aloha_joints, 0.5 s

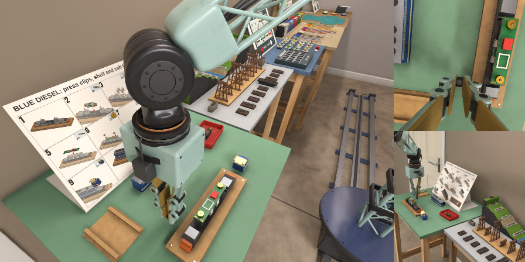R joints 40 69 54 0 56 -41, 827 -677 54, 1 -1 -100, 0 100 -1, 13. Torso joints 248. Camera 1024 -483 505, -66 -42 -62, -54 84 1
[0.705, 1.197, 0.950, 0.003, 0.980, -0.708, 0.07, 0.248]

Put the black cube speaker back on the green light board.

[0.692, 1.028, 1.240, 0.003, 0.870, -0.694, 0.05, 0.248]
